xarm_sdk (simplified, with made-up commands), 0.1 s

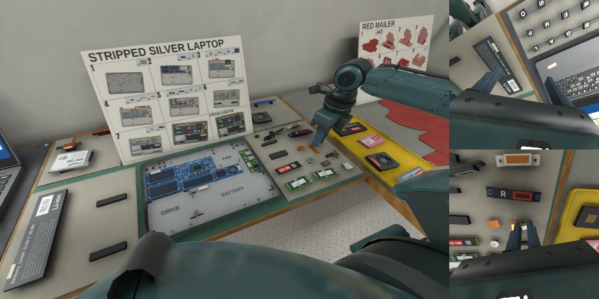R 390 -445 24, 0 -1 -100, 29 -96 1, 13. L 369 368 110, 0 0 -100, 60 80 0, 92. Base. Head -20 46. Camera 105 -27 406, 66 -24 -72, -34 -94 0
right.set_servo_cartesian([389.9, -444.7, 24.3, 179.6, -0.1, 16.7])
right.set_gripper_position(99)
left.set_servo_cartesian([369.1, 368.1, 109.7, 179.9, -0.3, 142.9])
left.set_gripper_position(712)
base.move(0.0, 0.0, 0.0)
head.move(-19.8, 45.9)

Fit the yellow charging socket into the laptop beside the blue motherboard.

right.set_servo_cartesian([389.9, -444.7, 34.3, 179.6, -0.1, 16.6])
right.set_gripper_position(3)
left.set_servo_cartesian([369.3, 368.2, 109.4, 179.9, -0.3, 142.9])
base.move(0.0, -0.2, 0.0)
